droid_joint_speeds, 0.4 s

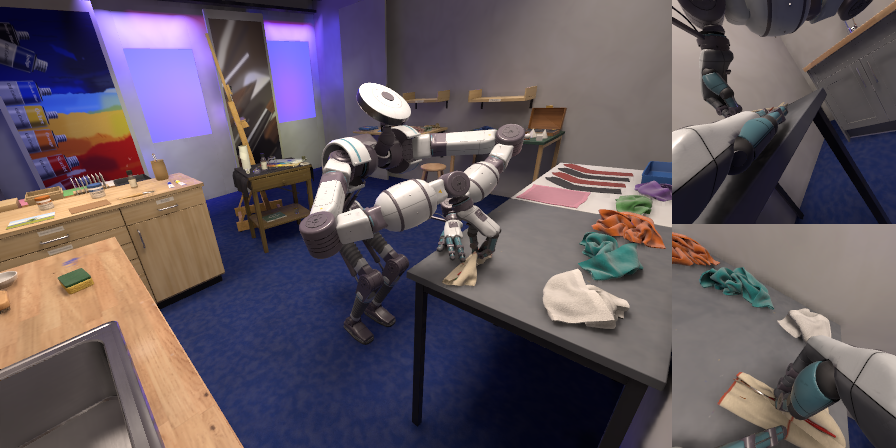R joints 106 52 -65 121 61 -84 63, 700 -144 861, -13 11 -99, 99 6 -13, 0, tips 21 48 154, 31 61 155, 6 61 155. L joints 133 34 -127 133 -7 -45 103, 576 -93 745, 27 -33 -90, -58 69 -43, 35, tips 73 -128 92, 38 -177 119, 6 -190 125. Torso joints 280. Base. Camera 1107 -1068 1407, -72 57 -41, 65 76 -8

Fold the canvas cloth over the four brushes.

[-0.01, 0.01, 0.00, 0.03, 0.00, -0.01, 0.01, 1.00, 0.000, 0.000, 0.000, 0.000, 0.000, 0.000, 0.000, 0.000, 0.000, 0.00, 0.00, 0.00, 0.00, 0.00, 0.00, 0.00, 0.71, 0.000, 0.000, 0.000, 0.000, 0.000, 0.000, 0.000, 0.000, 0.000, 0.000, 0.000, 0.000, 0.000]
